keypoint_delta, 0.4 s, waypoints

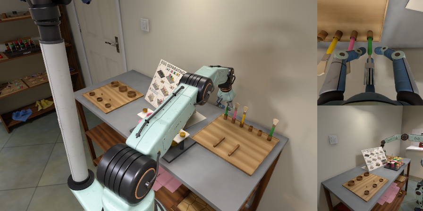R 383 676 991, 27 93 25, -26 -18 95, 24, tips 0 -20 146, 18 11 146, -17 10 146. Base. Camera 1596, -1 55 83, 100 2 0

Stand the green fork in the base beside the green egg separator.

R500510500495498515504503484t500508497i491494496m510494496 B500500500
